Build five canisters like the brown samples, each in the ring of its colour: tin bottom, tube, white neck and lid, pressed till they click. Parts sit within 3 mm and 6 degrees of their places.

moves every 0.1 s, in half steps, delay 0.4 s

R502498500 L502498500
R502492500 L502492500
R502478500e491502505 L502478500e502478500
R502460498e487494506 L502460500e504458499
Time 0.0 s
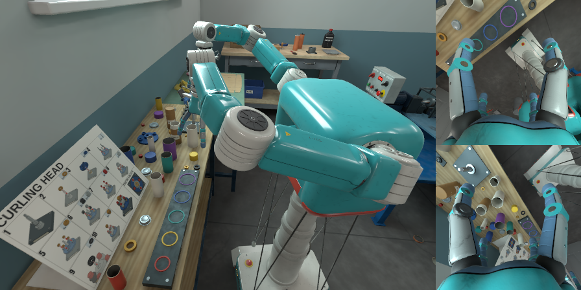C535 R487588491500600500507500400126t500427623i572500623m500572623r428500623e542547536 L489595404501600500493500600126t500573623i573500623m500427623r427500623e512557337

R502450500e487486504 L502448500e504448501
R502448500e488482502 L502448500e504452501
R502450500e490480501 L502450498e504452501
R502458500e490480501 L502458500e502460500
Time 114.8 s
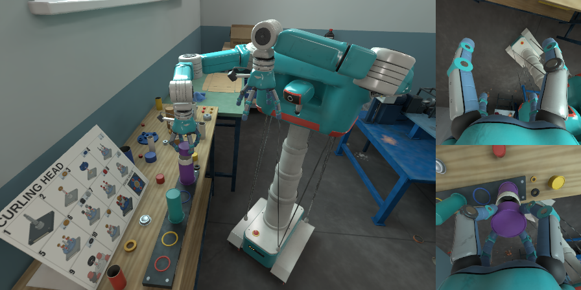C535 R471621420500600500587500549052t500468622i533500622m500533623r468500623e472567491 L532578413501600501423500564126t500573623i573500623m500427623r427500623e597538383

R490510503500500498500
R492514503
R496514501
R500512502
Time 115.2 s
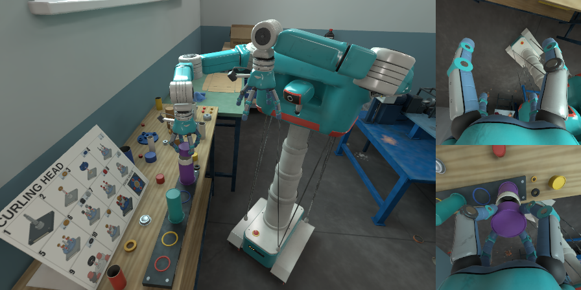C535 R471622420500600500587500549052t500468622i533500622m500533623r468500623e473568491 L532578412501600501423500564126t500573623i573500623m500427623r427500623e597538383

R502510502
R502508502
R500508500
R500506500
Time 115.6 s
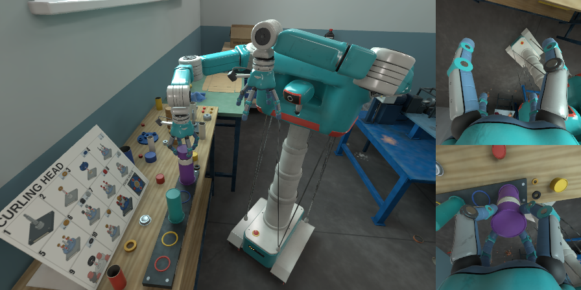C535 R469625420501600500587499549052t500468622i533500622m500533623r468500623e473569491 L532578412501600501423500564126t500573623i573500623m500427623r427500623e597538383

R502504502
R502502502
hold
hold
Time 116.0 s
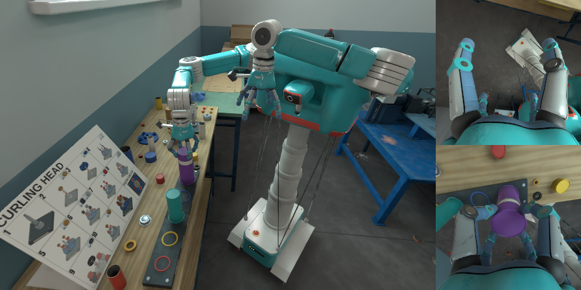C535 R469628420501600501587499549052t500468622i533500622m500533623r468500623e473571491 L532578412501600501423500564126t500573623i573500623m500427623r427500623e597538383

hold
R502502500
R502508500
R500512502
R500512502
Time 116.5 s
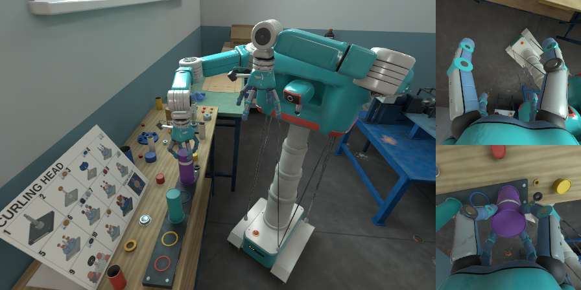C535 R469629420501600500587499549052t500468622i533500622m500533623r468500623e473571491 L532578412501600501423500564126t500573623i573500623m500427623r427500623e597538383

R502510502
R502510500
R502512500
R502514502
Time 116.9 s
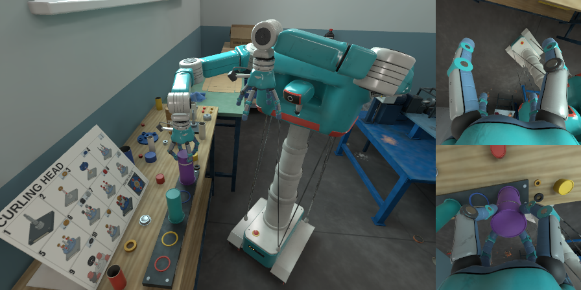C535 R469631420501600500587499549052t500468622i533500622m500533623r468500623e473572491 L532578412501600501423500564126t500573623i573500623m500427623r427500623e597538383

R500516502t500513496i480499493m501479493r519499494
R500518502
hold
hold
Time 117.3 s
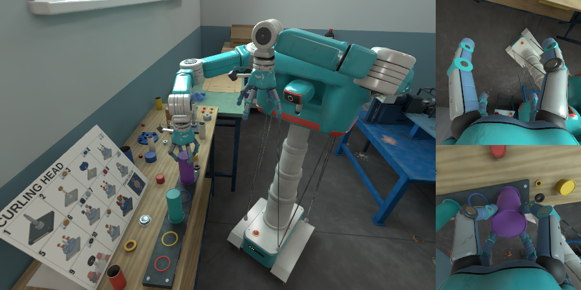C535 R469632420501600500587499549052t500468622i533500622m500533622r468500622e473573491 L532578413500600501423500564126t500573623i573500623m500427623r427500623e597538383

hold
R500508502t500506499i490500498m500489498r510500498
R500500502500498500500t500499500i499500500m500499500r501500500
R500498502t500499500i501500500m500501500r499500500
R502496502t500498500i502500500m500502500r498500500
Rt500497500i503500500m500503500r497500500
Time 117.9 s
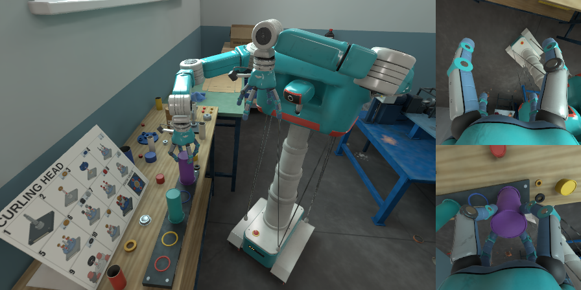C535 R469633420501600500587499549052t500468622i533500622m500533622r468500622e473573491 L532578413500600501423500564126t500573623i573500623m500427623r427500623e597539383

Rt500492500i508500500m500508500r491500500
R500498500t500490500i509500500m500509500r490500500
hold
hold
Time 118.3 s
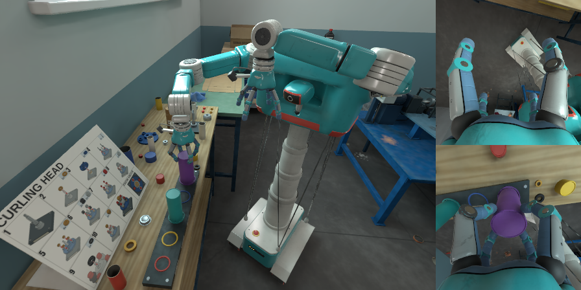C535 R469632420501600500587499550056t500466622i535500622m500535623r465500623e473573491 L532578412501600501423500564126t500573623i573500623m500427623r427500623e597539383

R502490502t500499501i502500501
R502484502
R502470502
R501462506500502500500m500501501
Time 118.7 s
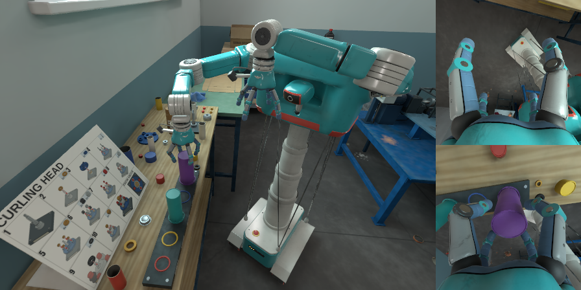C535 R469633420501600500587499550073t500456623i543500622m500543623r457500623e473573491 L532578412501600501423500564126t500573623i573500623m500427623r427500623e597538383

R494460528500508500500
R487468555500514500500
R479480582500520500500
R475488598500524500500e472484597
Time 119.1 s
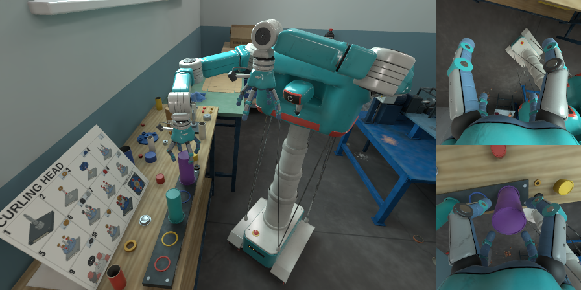C535 R469631420501600500586499550076t500455623i545500623m500545623r455500623e473572492 L532578412501600501423500564126t500573623i573500623m500427623r427500623e597538383

R475492604500524500500e477482602
R477496604500524500500e485484603
R477498604502526498500e491484600 Le500502500
R475496604502526498500
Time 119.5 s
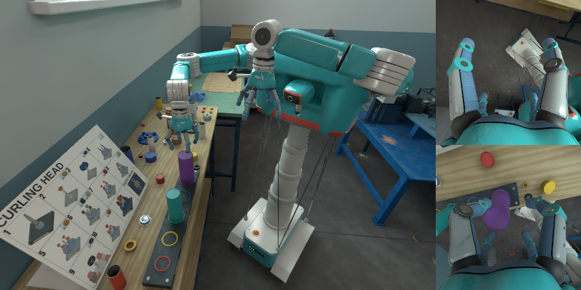C535 R467623430501600500591500541077t500455623i545500623m500546623r455500623e468568502 L532578412501600501423500564126t500573623i573500623m500427623r427500623e597538383

R475498604500526500500
R473498601500526500500
R475498604500526500500
R475498604500524500500
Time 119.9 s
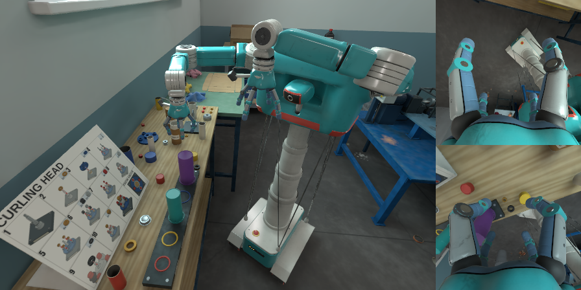C535 R462622450500600499597500526077t500455623i545500623m500546623r455500623e465564524 L532578412501600501423500564126t500573623i573500623m500427623r427500623e597538383

R475498604500524500500
R475498602500526500500
R475498602500526498500
R475498604500526498500
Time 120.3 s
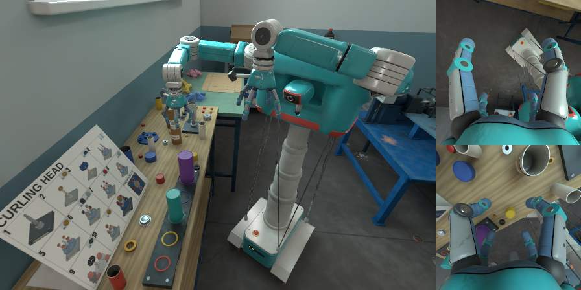C535 R456622475500600499600500504077t500455623i545500623m500546623r455500623e468559545 L532578413501600501423500564126t500573623i573500623m500427623r427500623e597539383

R475498604500526500500
R475500602500526500500
R475500604502526500500
R473498603502526500500
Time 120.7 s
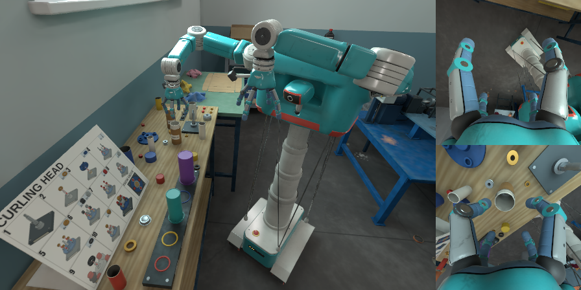C535 R450622497500600499599499485077t500455623i545500623m500546623r455500623e476550562 L532578413501600501423500564126t500573623i573500623m500427623r427500623e597539383

R473498603500524500500
R475500604500524500500
R475502602500526500500
R475504602500526500500e520490515
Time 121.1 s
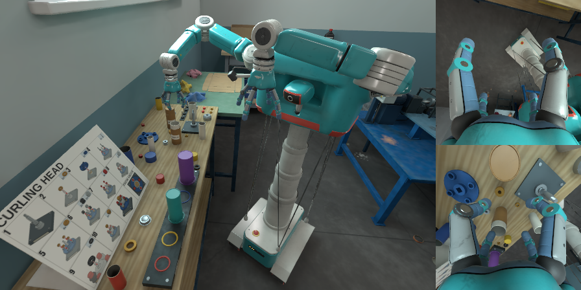C535 R445623520500600500594500466077t500455623i545500623m500546623r455500623e485540572 L532578413501600501423500564126t500573623i573500623m500427623r427500623e597539383

R475510602500526502500
R475518600500524502500
R475532598500524500500
R477546588500522500500
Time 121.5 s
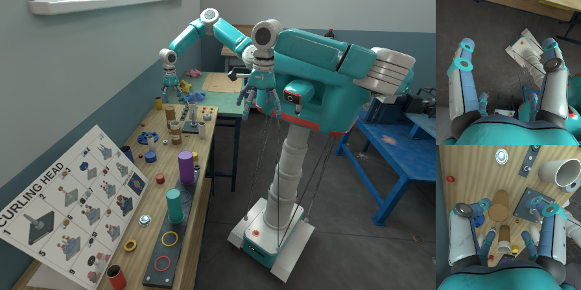C535 R440623539500600500587500451077t500455623i545500623m500546623r455500623e492534576 L532578413501600501423500564126t500573623i573500623m500427623r427500623e597539383

R480562576502518500500
R484574562502516500500
R491576541500512500500
R495570526500506500500
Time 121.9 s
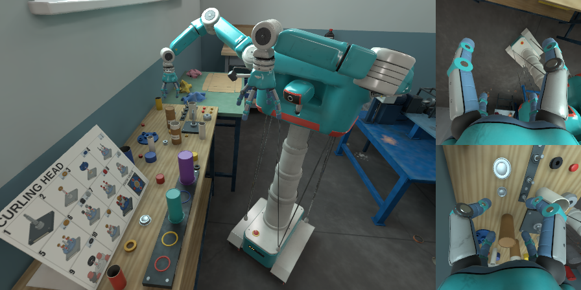C535 R435626561500600499576500436077t500455623i545500623m500546623r455500623e493534577 L532578413500600501423500564126t500573623i573500623m500427623r427500623e597539383

R498556512
R499540504
R500524502
R500516500
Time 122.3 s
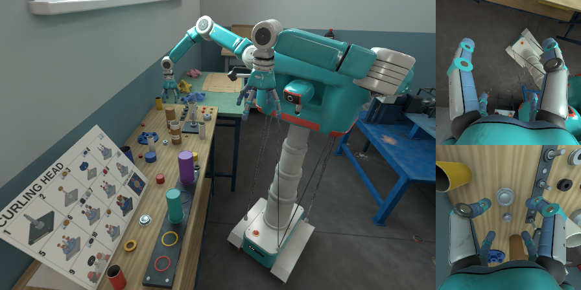C535 R431642577500600499566499425077t500455623i545500623m500546623r455500623e487543575 L532578413500600501423500564126t500573623i573500623m500427623r427500623e597539383

hold
R502502500
hold
hold
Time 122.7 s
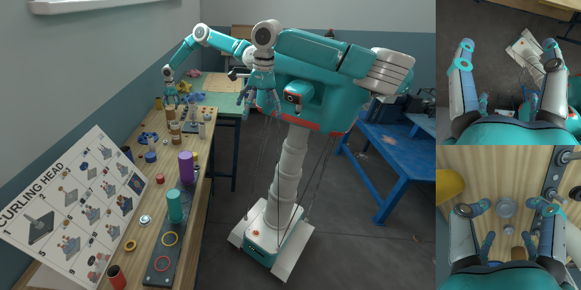C535 R430652579500600500566500425077t500455623i545500623m500546623r455500623e483550573 L532578413500600501423500564126t500573623i573500623m500427623r427500623e597539383

hold
R496514499t500505500i495500500m500495500r505500501
R492530499
R494536499500502500500t500505500i495500500m500495500
R498530500t500504500i495500500m500495500r505500500
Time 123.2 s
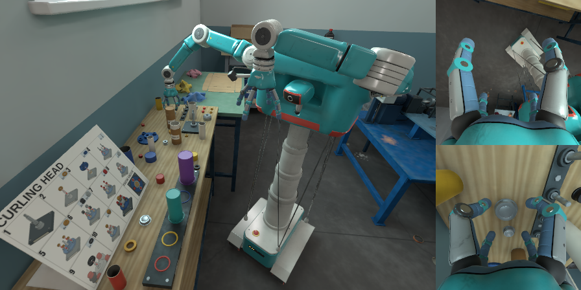C535 R430654579500600500566500425077t500455623i545500623m500546623r455500623e483551573 L532578413500600501423500564126t500573623i573500623m500427623r427500623e597539383

R502520500t500504499i495500499m500495499r505500499
R502510500t500509498i488500497m500488497r513500497
R502504500t500501500i499500500m500499500r501500500
hold
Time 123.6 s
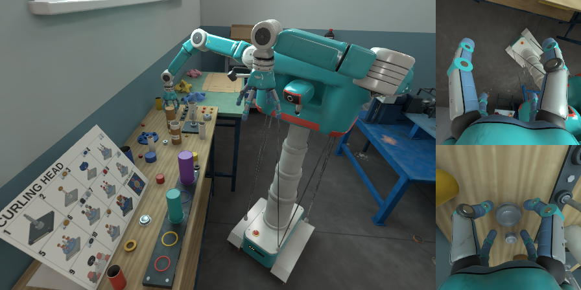C535 R429660579500600500565500424067t500460624i540500623m500541624r460500624e480555571 L532578413501600501423500564126t500573623i573500623m500427623r427500623e597539383

Rt500496501m500504501
hold
Rt500505500i496500500m500496500r505500500
Rt500512500i488500500m500488500r512500500
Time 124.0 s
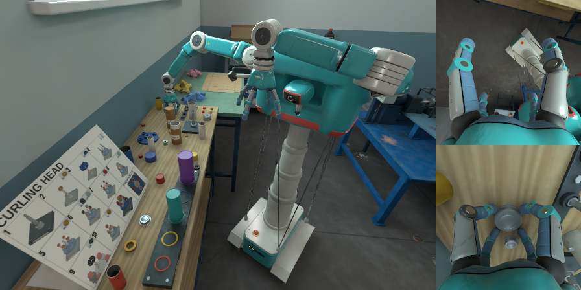C535 R429663579500600500565500424055t500466623i534500622m500534622r467500623e480558571 L532578413501600501423500564126t500573623i573500623m500427623r427500623e597539383

Rt500512500i488500500m500488500r512500500
Rt500502500i497500500m500497500r502500500
Rt500504498i494500498m500494498r507500498
Rt500507497i490500496m500489496r511500496
Rm500490496
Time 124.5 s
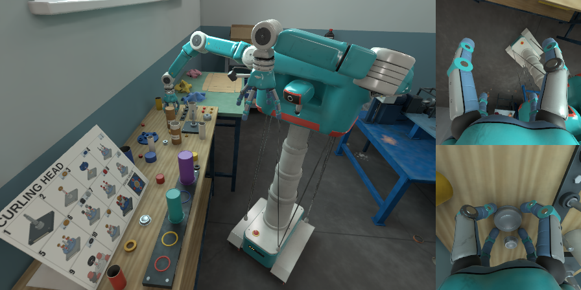C535 R429663579500600500565500424051t500468623i533500623m500533623r468500623e480558571 L532578413501600501423500564126t500573623i573500623m500427623r427500623e597539383

hold
Rm500491497
hold
hold
R500482500
